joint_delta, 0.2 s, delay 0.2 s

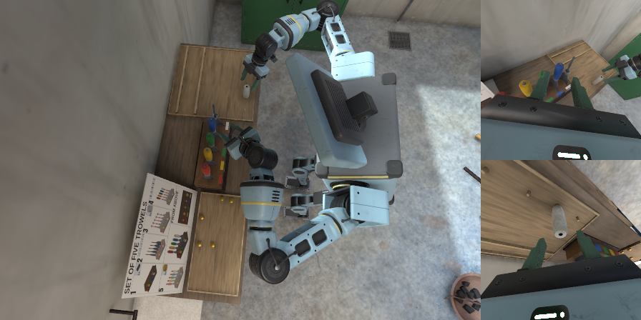R joints 89 80 -64 125 88 -68 -3, 444 -321 132, 29 30 -91, -72 69 1, 60. L joints 129 41 -82 126 -114 56 53, 493 23 343, 60 -60 -53, -70 -71 1, 42. Torso joints 422. Base. Camera 425 428 1282, 1 -31 -95, -99 -11 2

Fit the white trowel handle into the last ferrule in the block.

R467482482489457534507500 B500500500
